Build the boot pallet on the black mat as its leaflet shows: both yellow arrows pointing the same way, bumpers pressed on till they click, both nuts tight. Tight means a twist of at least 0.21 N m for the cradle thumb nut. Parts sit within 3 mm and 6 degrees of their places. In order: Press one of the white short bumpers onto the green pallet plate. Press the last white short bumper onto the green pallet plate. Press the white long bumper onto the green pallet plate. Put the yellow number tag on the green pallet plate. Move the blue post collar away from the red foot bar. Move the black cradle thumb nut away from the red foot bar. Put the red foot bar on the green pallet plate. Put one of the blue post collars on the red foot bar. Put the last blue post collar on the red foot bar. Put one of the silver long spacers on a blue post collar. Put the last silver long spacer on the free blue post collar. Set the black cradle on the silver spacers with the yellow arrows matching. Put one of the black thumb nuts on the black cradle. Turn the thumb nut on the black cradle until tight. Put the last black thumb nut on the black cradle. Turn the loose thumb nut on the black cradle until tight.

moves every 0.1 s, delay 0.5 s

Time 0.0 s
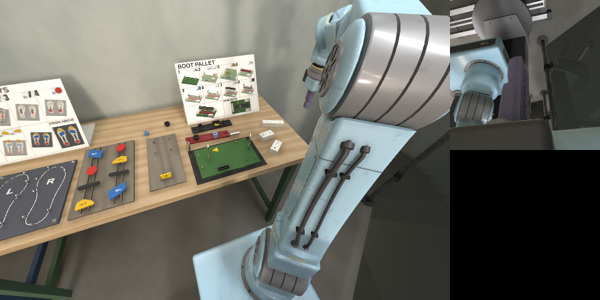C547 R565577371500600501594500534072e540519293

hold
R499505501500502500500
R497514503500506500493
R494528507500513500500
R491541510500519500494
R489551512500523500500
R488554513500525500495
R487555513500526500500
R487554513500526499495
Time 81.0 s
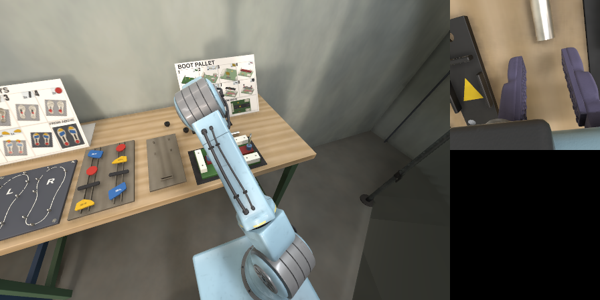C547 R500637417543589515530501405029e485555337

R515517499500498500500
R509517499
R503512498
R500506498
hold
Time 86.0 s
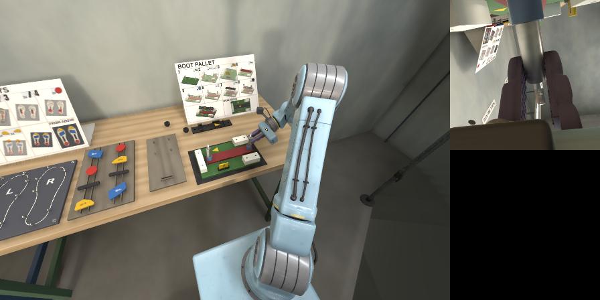C547 R524627386416546470534501406015e553548344

hold
R500498501
R500495501
R499485501
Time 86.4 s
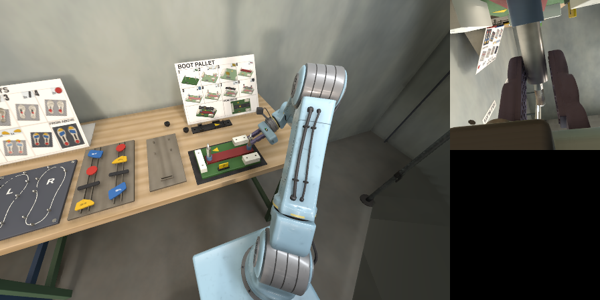C547 R524627386416546470534501406024e553548344

R499475502
R499464502
R496460504501500498504
R487472512503500493500
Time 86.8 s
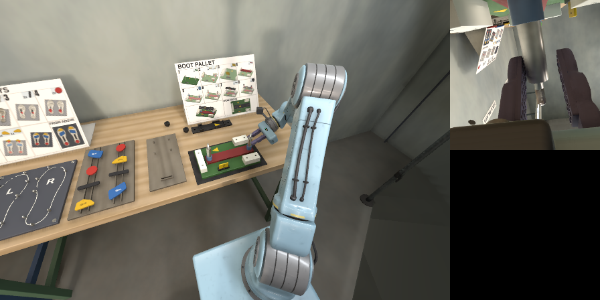C547 R524627387416546470534501406026e552548344

R478491522505500487509
R469509532506500482500
R464519536507500479505
R461524540508500478500
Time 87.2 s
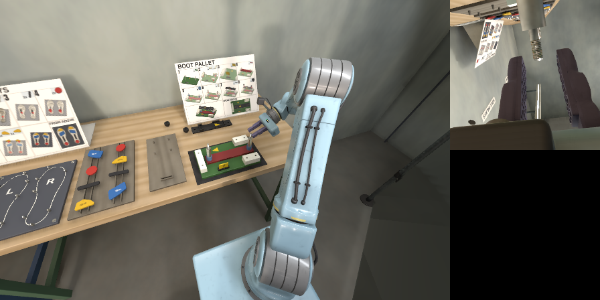C547 R523615387417547470534501406026e551544339

R461524540509501477505
R462524539509501477500
R462523539509500477506
R463523539508500477500
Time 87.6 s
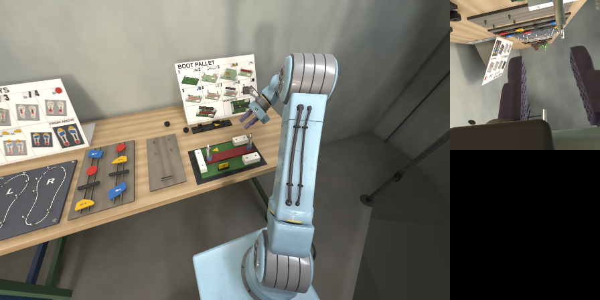C547 R513612398429565474534501406038e542541339

R463523539508500477505
R465522537508501479500
R468520535508501480500
R475515528507500484500
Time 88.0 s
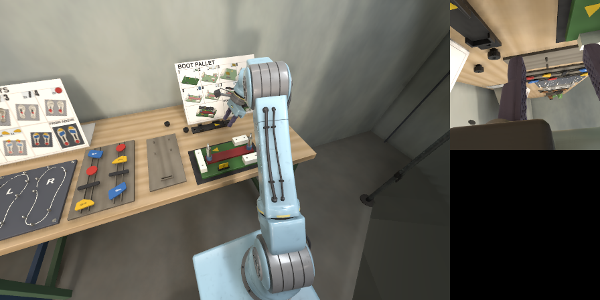C547 R496622415454587484534501406048e524548346

R481512520505500488500
R491507511503500493500
R496503505501500497503
hold
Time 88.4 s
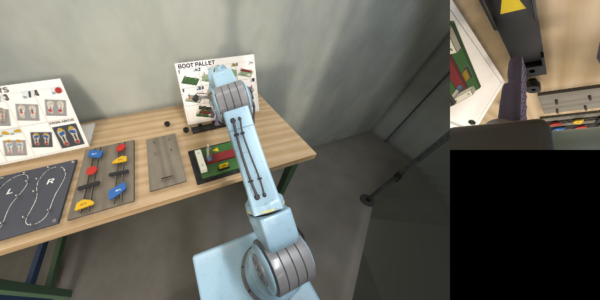C547 R481631430484599494534500406057e504563353

hold
hold
hold
R508505499
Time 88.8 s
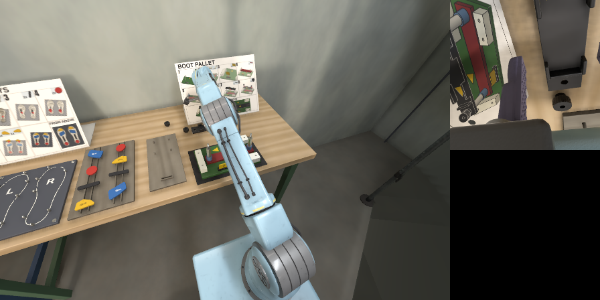C547 R474635438499600500534500406057e495579359

R516510498501500501500
R519516498
R517520498
R511519498
R504512497
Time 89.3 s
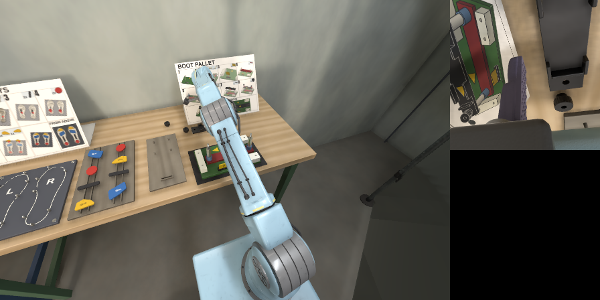C547 R474635438499600500534500406060e495580359

R500506498
hold
hold
R500500500500500500460
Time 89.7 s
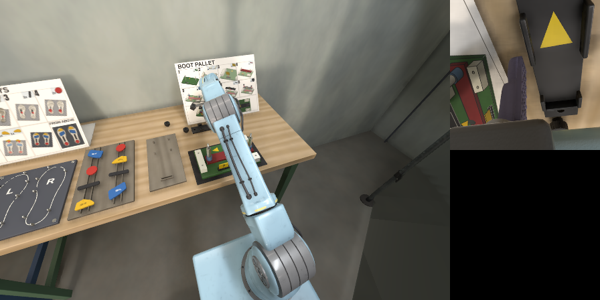C547 R482643437499600501534501406060e497575358

R500500500500500500460
R500500500500500500460
R500500500500500500460
R500500500499500500490
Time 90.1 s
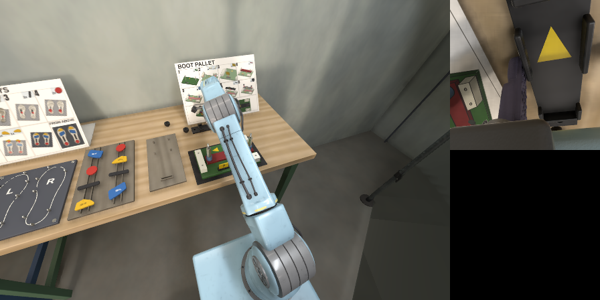C547 R482645437499600501534502406060e497575358

R500500500499500500490
R500500500500500500490
hold
hold
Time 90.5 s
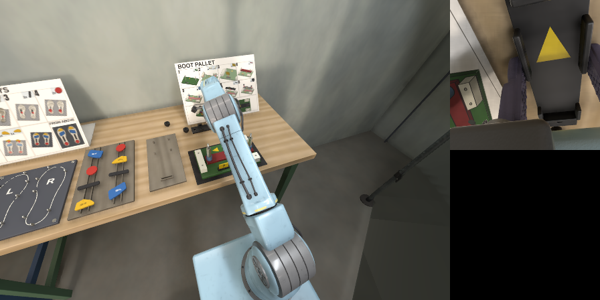C547 R482645437499600501534502406046e497575358

hold
hold
R500494499500499500500
R501486496500495500500
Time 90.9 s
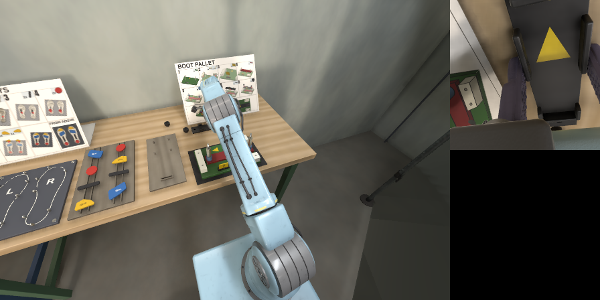C547 R482645437499600501534501406045e497576358

R504476487500483500500
R507468478500470500500
R510465468500458499500
R511466463499450499500
R512466460499446499500
R513467460499446500500
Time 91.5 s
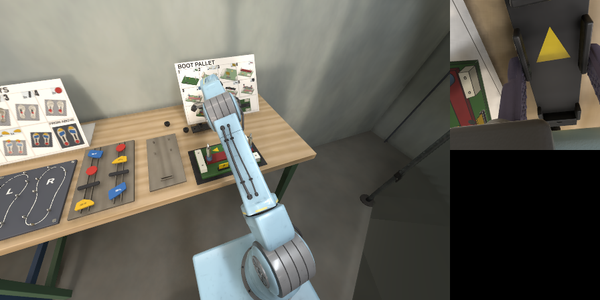C547 R483641435499600501540501408045e497574357

R512469459499445500500
R512472461500446499500
R512479461500446499500
R512488461499447500500
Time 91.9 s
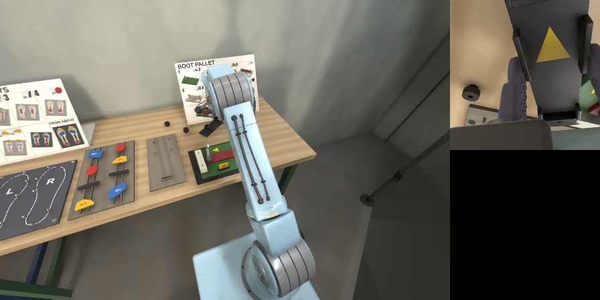C547 R487627421499600501588501452045e503555346

R512495460499446500500
R512498461500447500500
R512499460500446500500
R512500461500447499500
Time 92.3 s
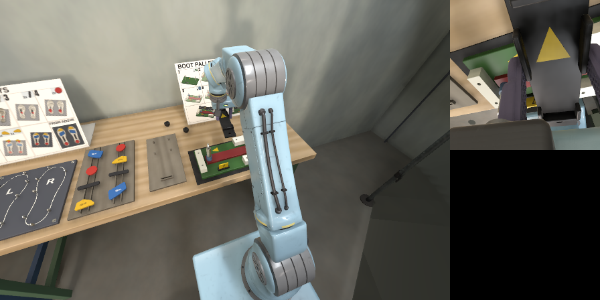C547 R492614404499600501595500531045e514538332

R511501463500449499500
R509502469499456500500
R506504479499471500500
R503505489500485500500
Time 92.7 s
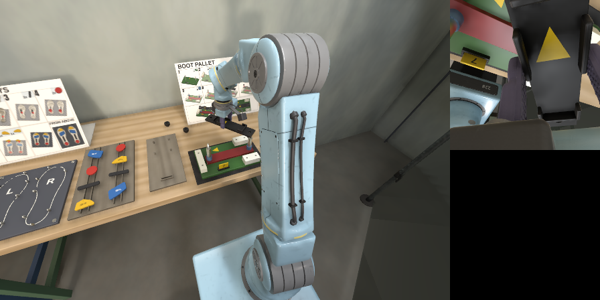C547 R498613387499600501543500590045e523528319

R501503496500494500500
hold
hold
hold
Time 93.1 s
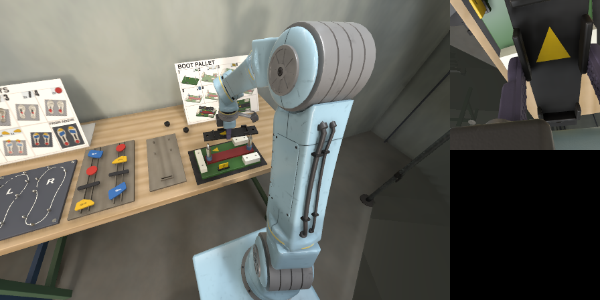C547 R502614372500600500474500597045e529523307

R500501500
R500503500500501500500
R500506500
R500508500
R500509500
R501510500
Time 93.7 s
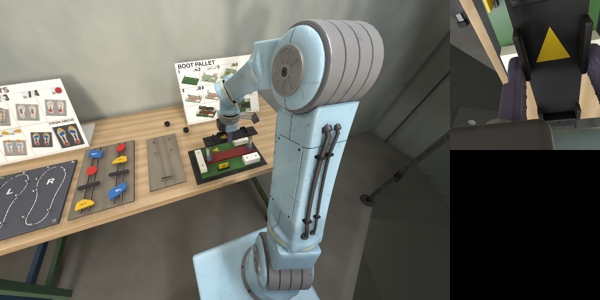C547 R502615370500600500466500594045e529522305

R500511500
R500510501
R501507500
R501505500
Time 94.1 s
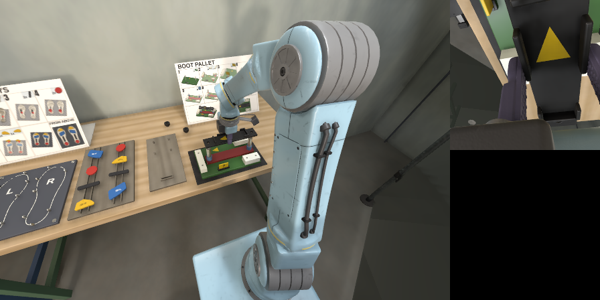C547 R502617370500600500466500594045e529522307

hold
hold
hold
R501501500500500501515
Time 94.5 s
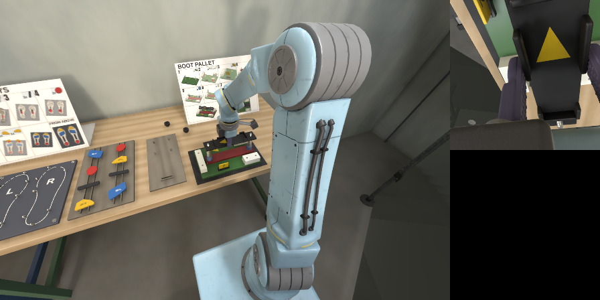C547 R502621370499600500467500594045e529523309

R501501500500500501509
R500500501
hold
R500499500
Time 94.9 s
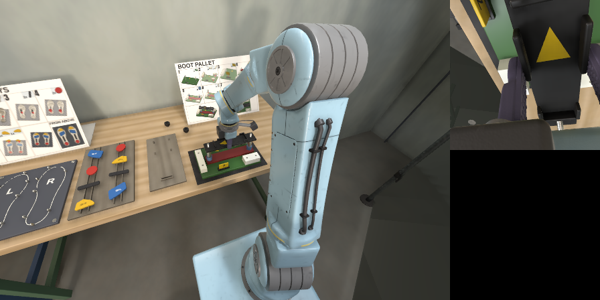C547 R502623370500600500466500594045e529524310

R500497499
R500488498
R499476499
R493473504500502501500
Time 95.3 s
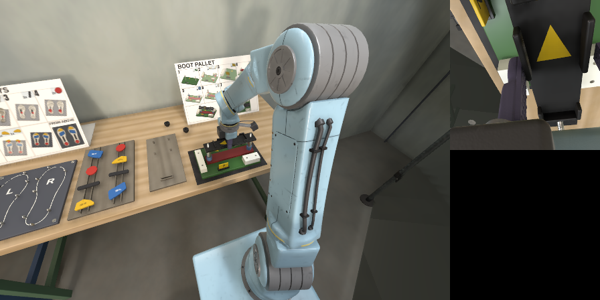C547 R503623370500600500466499594055e529524310

R482479513500504503500
R470492523500506505497
R460507531501508507500
R453517536501509508495
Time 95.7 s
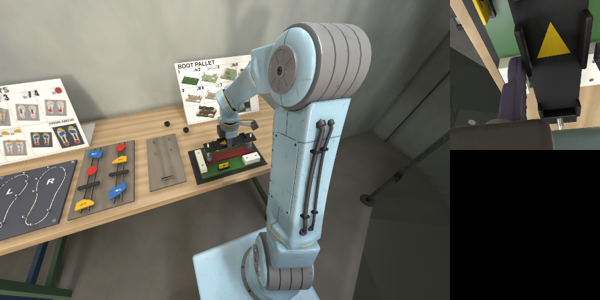C547 R503621370499600500466499594055e529523308

R452519537500510508500
R451519537500510509500
R452519537501510509500
R451519538501510509496
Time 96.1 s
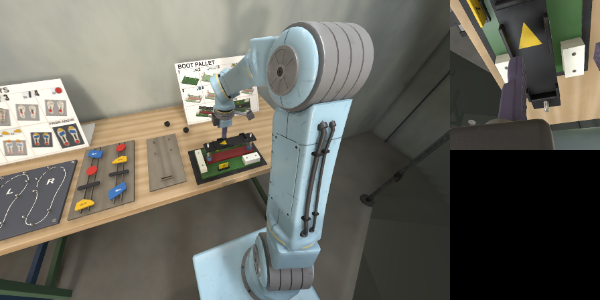C547 R495612375495600501472498596054e528523309

R451519537500510509500
R451519538499510509500
R451519538499510509500
R452519537499510509497
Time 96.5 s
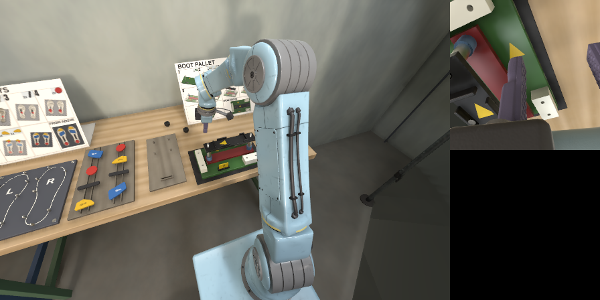C547 R475619391483599502486495599049e521533327

R453518536499509509500
R459516531499508508500
R472511522500506506500
R483506514500504504500
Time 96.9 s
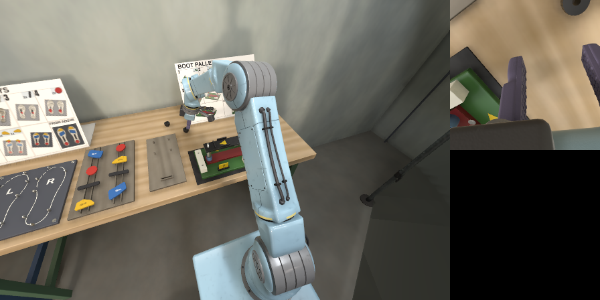C547 R453627407471596505501496600045e511547343

hold
hold
hold
hold
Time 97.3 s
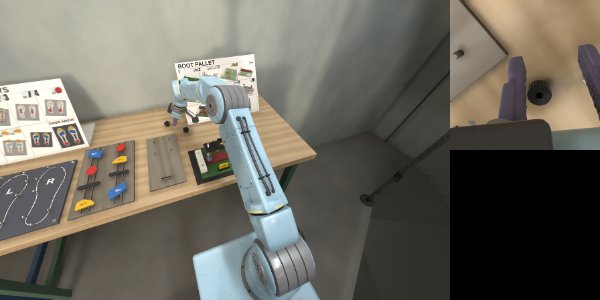C547 R434635421461592506515499599042e500566354

R491502503
R483504506
R478511507
R480513507
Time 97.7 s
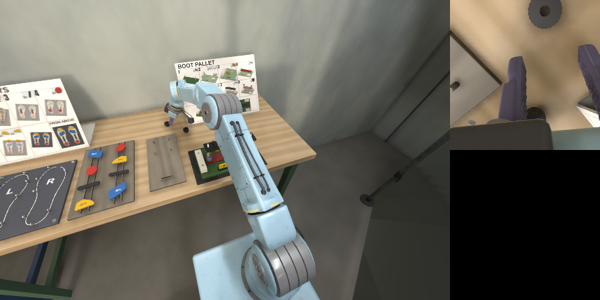C547 R429636425458590508518500598042e497572356

R487514506
R496512504
hold
hold
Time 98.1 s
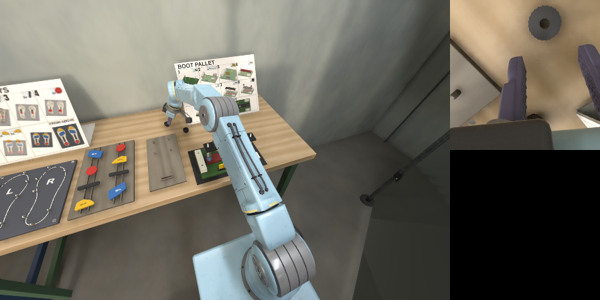C547 R426637426458590508518500598042e494576357

R500500500
R500500500500500500460
R500500500500500500460
R500500500500500500460
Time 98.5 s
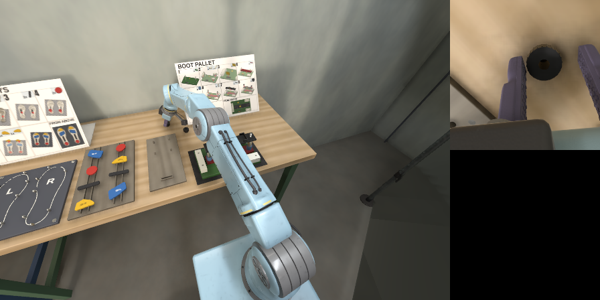C547 R420642429458590508518500598042e488586358

R500500500500500500464
hold
hold
hold
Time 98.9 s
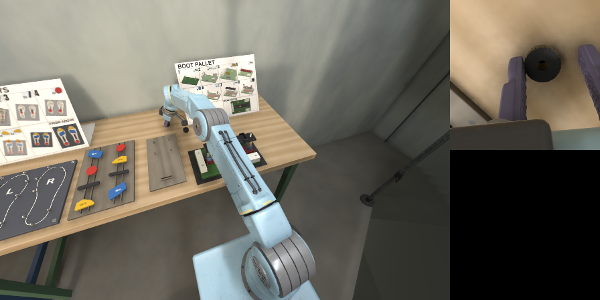C547 R420643429458590508518500598040e488586359

hold
R501495498
R504489496
R511487489
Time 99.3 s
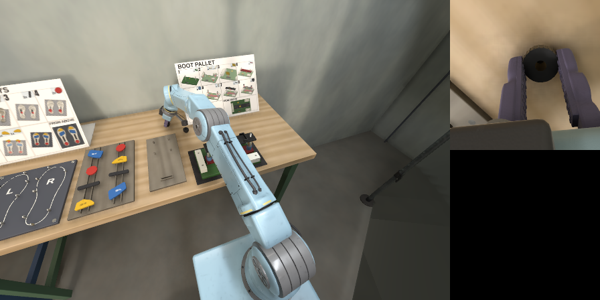C547 R420643429458590508518500598025e488586359

R517489481
R520491475
R524495470
R527499467
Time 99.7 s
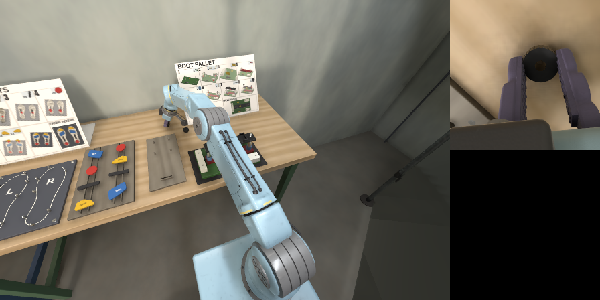C547 R421641428458590508518500598025e489585358

R530501465
R533504461
R532507462
R522511473
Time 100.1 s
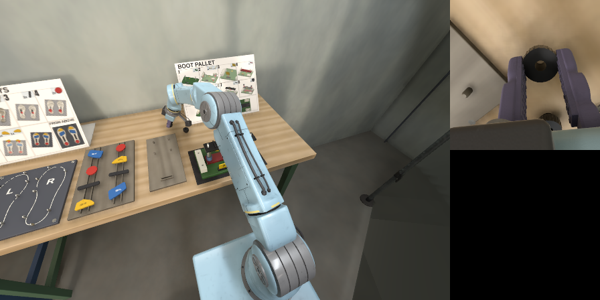C547 R428637420457590508518500598025e496570355

R511514486
R504512495
R501507499
hold
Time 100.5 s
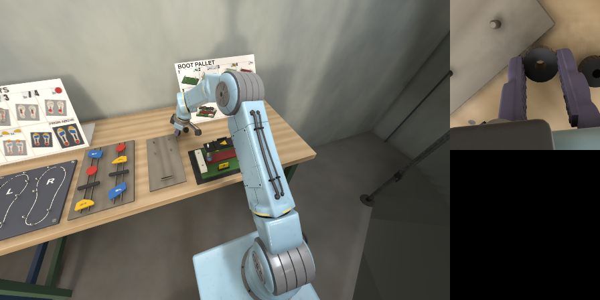C547 R442638404458590508518499598025e508553347

hold
R500502500500500500514
R500502500500500500511
hold
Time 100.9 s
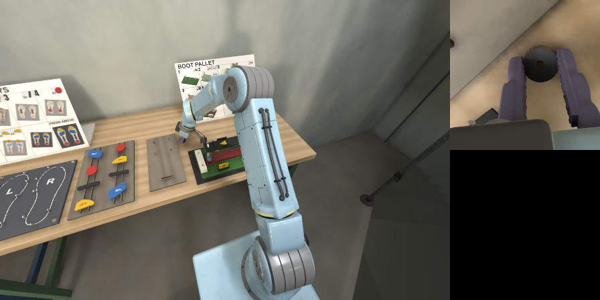C547 R446643398458590508518500598025e513550345

hold
R500499500
R500497499
R500492499500499498500
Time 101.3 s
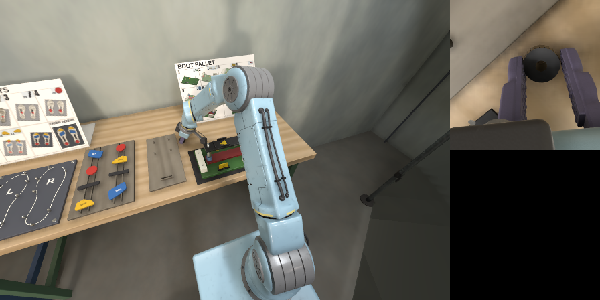C547 R446643398458590508518499598034e513550345

R503482498501494494500
R506476498503486487505
R512480499503475478500
R515489500502469473500
R513499501500473476500
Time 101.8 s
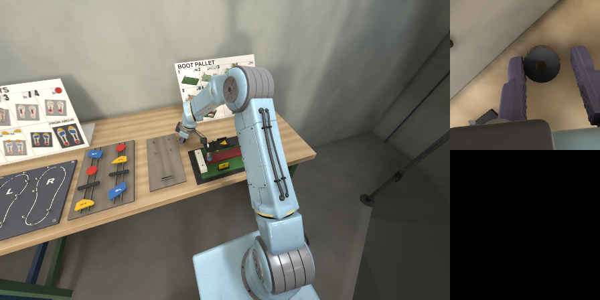C547 R446643398458590508518500598036e513549345

R509504500499481484500
R504505501499490492500
R502501501
hold
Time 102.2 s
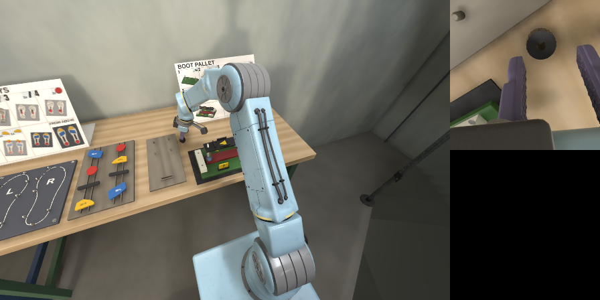C547 R449635397474597504496495600041e508546341

hold
R493502499
R488504498500500499500
R488506499
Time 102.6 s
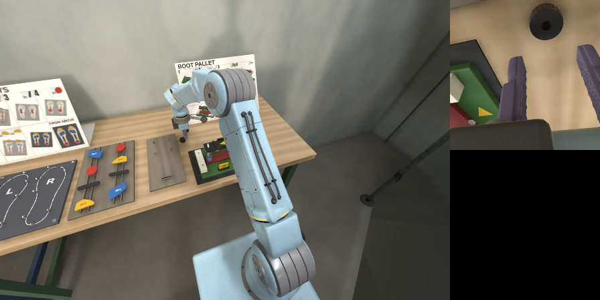C547 R453635397498600500467499594041e502549341

R493505500
R497506500
R499507500
R500508500
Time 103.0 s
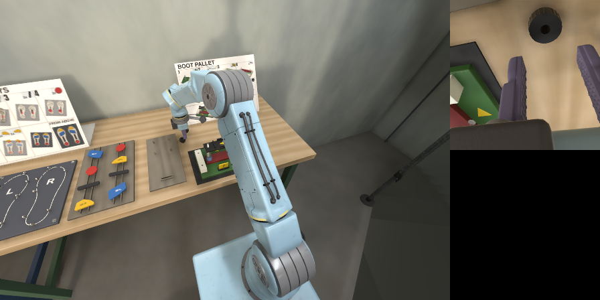C547 R451636397499600500466500594041e501550341

R500508500
R500508501
R499508502
R499505502
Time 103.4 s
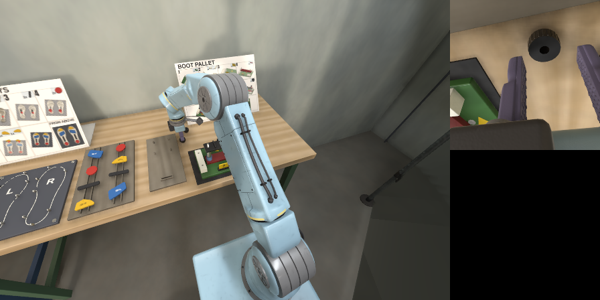C547 R449638397500600500466500594041e498552342

hold
hold
R500500500500500500460
hold
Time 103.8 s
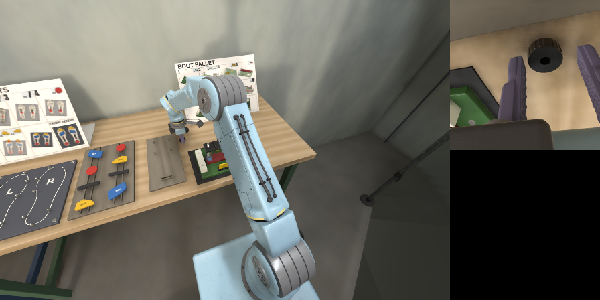C547 R449642397500600500466500594041e497554343

hold
hold
hold
hold
hold
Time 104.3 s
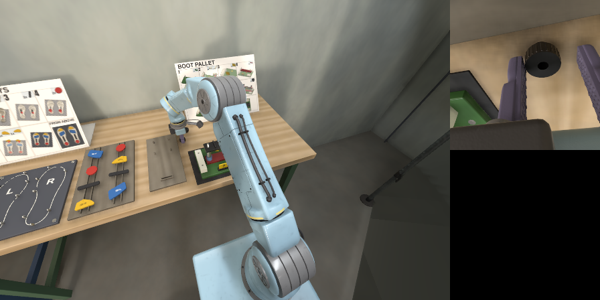C547 R448643398500600500466500594040e497554344

hold
R501495499
R503488498500498500500
R510476492500492500500
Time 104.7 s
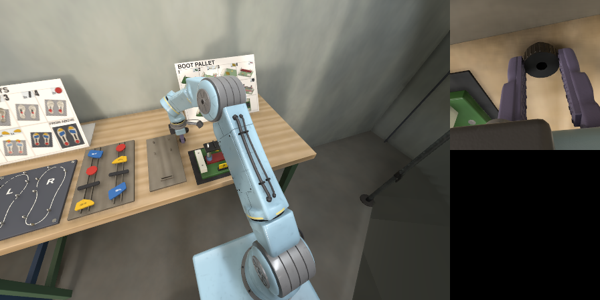C547 R448643398500600500466500594027e497554344

R517468486500486500500
R526463479500480500500
R532463474500475500500
R536463471500473500500
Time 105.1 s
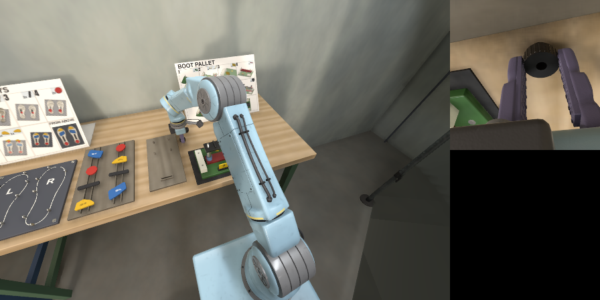C547 R449641397500600500466500594026e497554343

R536464471499472500500
R536468470499471499500
R538474469499470499500
R536486471499472500500
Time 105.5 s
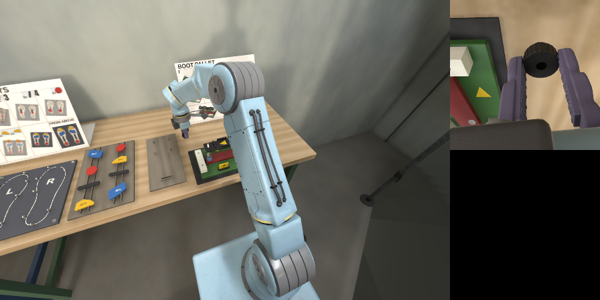C547 R457627390499600501444499583026e505544337

R533496474499474500500
R522502482499482500500
R510504491500492500500
R504504497500497500500
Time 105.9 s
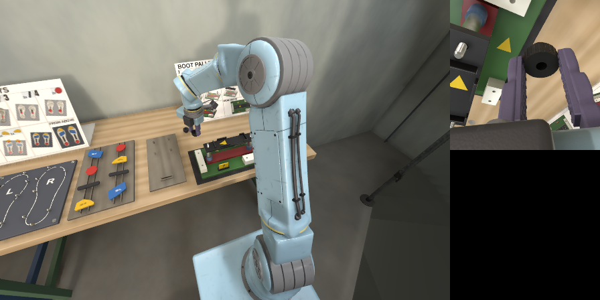C547 R473613378500600501415499553026e519530322

hold
R500500501
hold
hold
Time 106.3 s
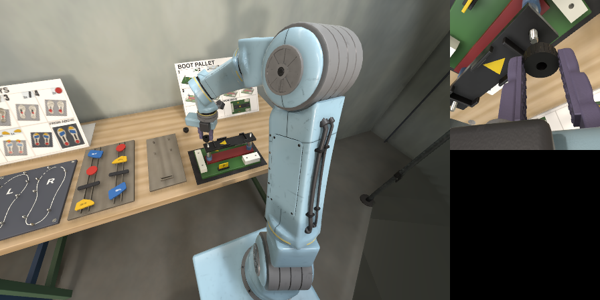C547 R485611369499600501403499523026e527524310

hold
R500502500
R500505500
R500509500499500500500
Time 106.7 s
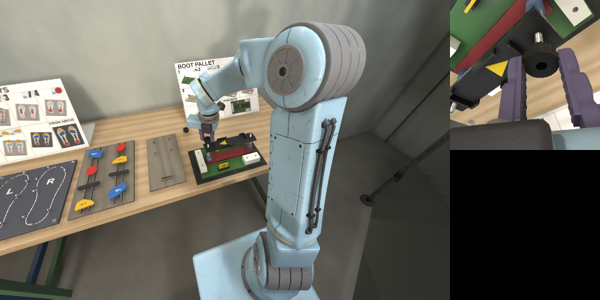C547 R485612368499600501402499521026e528523309

R500511500
R500510500
R500508500500504500500
R499504498500522500500
R498502496500541500500
